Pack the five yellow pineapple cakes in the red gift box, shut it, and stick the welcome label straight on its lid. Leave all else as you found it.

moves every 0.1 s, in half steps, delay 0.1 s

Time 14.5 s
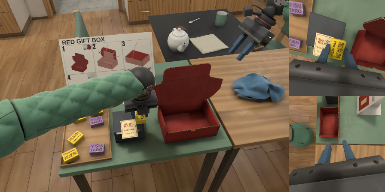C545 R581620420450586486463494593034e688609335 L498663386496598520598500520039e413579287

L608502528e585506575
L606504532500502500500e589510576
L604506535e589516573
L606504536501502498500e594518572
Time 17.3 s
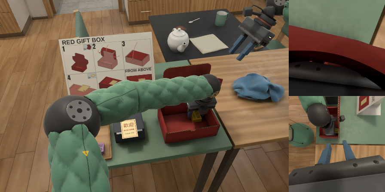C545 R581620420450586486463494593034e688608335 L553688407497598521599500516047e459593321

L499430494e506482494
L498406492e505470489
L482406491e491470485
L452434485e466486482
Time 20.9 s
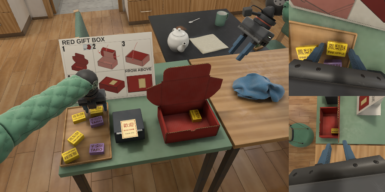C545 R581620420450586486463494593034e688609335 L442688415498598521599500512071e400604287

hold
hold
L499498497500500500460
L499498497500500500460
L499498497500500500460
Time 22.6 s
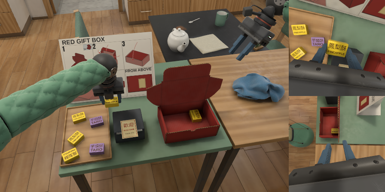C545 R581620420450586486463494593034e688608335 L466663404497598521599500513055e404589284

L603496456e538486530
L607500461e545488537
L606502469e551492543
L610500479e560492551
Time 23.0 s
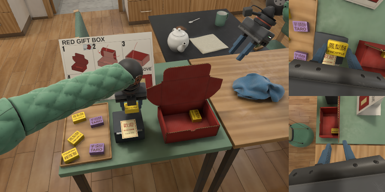C545 R581620420450586486463494593034e688609335 L490663395497598521599500514055e413582289

L609504488500498500500e566496556
L611506492e573500560
L613506496e579502562
L611504499501498498500e581502558
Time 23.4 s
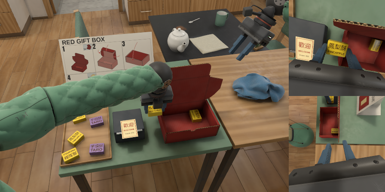C545 R581620420450586486463494593034e688609335 L513664393496598520599501515055e426580298

L614504498e586506559
L611506499e585510556
L614506498e591512555
L599504498e583512548
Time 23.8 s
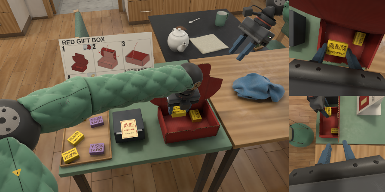C545 R581620420450586486463494593034e687608335 L536666393496598520599500516055e443578308

L578502498e568514538
L549498499
L521498497
hold
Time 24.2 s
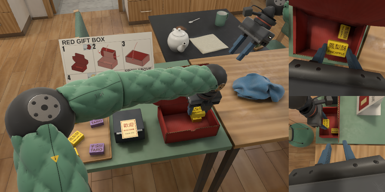C545 R581620420450586486463494593034e687608335 L550667393496598521599500516055e452578312

L498498496500498500500
hold
hold
L498518499
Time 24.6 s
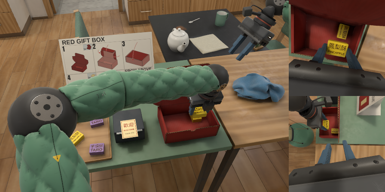C545 R581620420450586486463494593034e687608335 L551667393496598521599500517055e452578312

L497544498
L497570498e510548528
L498580499e513548528
L499572497e514544526
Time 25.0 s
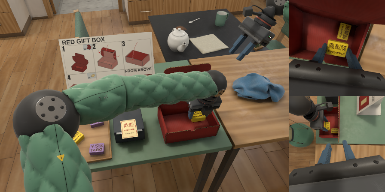C545 R581620420450586486463494593034e687608335 L550678393496598520599500517055e453584315

L499554497e512540522
L499528497e508532517
L498514496500500500510e507522512
L498504496500500500508
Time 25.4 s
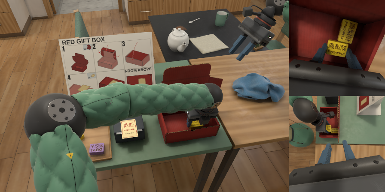C545 R581620420450586486463494593034e687608335 L551688393496598520599500516055e453587317

hold
hold
L498492499
L498472496
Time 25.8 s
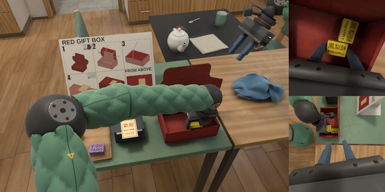C545 R581620420450586486463494593034e687608335 L551689393496598520599500516063e453588317

L498446496
L497416493e498478489
L493402493e494470484
L469418489500508500500e473480480
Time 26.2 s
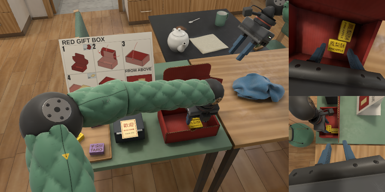C545 R581620420450586486463494593034e687608335 L550680393496598520599500517063e452584315

L438448488500514500500e447498475
L407476489498516499500e424514469
L395490488498518499492e417522467
L389496487500518500500e413526464
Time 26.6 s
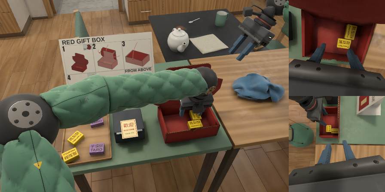C545 R581620420450586486463494593034e687609335 L540668391498598521600500509063e441579307

L390496485500518500500e415526461
L388496484500518500500e418528458
L388498484500518500500e420532457
L387498486500518500500e424534455
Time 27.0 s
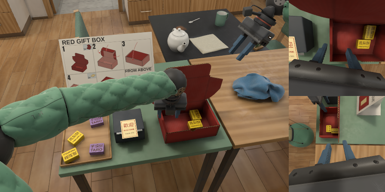C545 R581620420450586486463494593034e688608335 L517667389501598521600500496055e422582297

L386498487500518500500e429536455
L389498487500516500500e433534453
L387498486500516500500e437536454
L390496485499518502500e441534452
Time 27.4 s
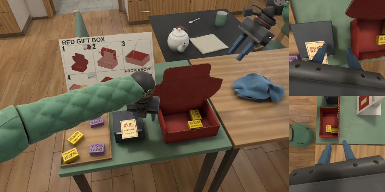C545 R581620420450586486463494593034e688609335 L494668386504598520599499483055e406587285

L387496486499518502500e444536451
L392496486500518500500e450534453
L390500485500518500500e451534451
L390504485500516500500e456536454
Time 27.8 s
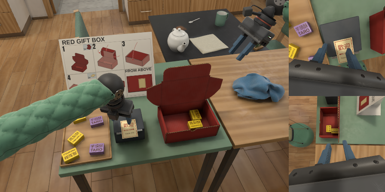C545 R581620420450586486463494593034e688609335 L469668383507598519595500469055e390595269

L390508485500516500500e459536456
L392518486500518500500e463540461
L396526487502518501500e467542466
L396536487502518501500e470544469
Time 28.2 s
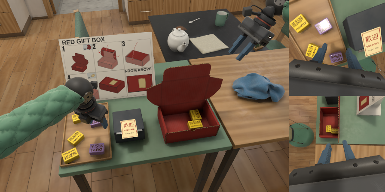C545 R581620420450586486463494593034e688609335 L450670381509598519591499459055e383600260

L403536487500518500500e475540472
L417532488500518500500e483534482
L441522492499516502500
L472510496499510502500
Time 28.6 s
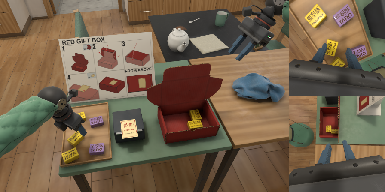C545 R581620420450586486463494593034e688609335 L428678379512598517584499446055e376608251

L492500497
hold
hold
hold
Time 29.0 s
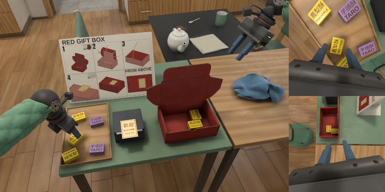C545 R581620420450586486463494593034e687609335 L426679378512598517583500444055e376609250

hold
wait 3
L504510498502500501500
L506528499
L504540498
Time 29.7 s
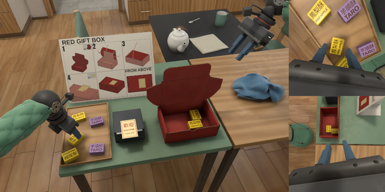C545 R581620420450586486463494593034e687609335 L427682378511598517583500444055e376610251

L501542498
L499532497
L501518498
hold
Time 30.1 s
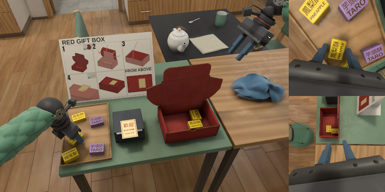C545 R581620420450586486463494593034e687609335 L426689378511598517583500444055e375613252

hold
L501496498500500500460
L501496498500500500460
L501496498500500500460
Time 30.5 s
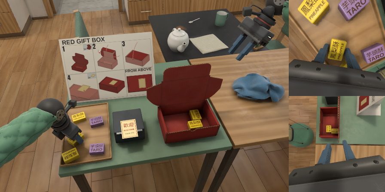C545 R581620420450586486463494593034e688609335 L427689378511598517583500444039e375613252

L501496498500500500490
L501492498500500500490e507494514
L501472498500500500490
L506446499
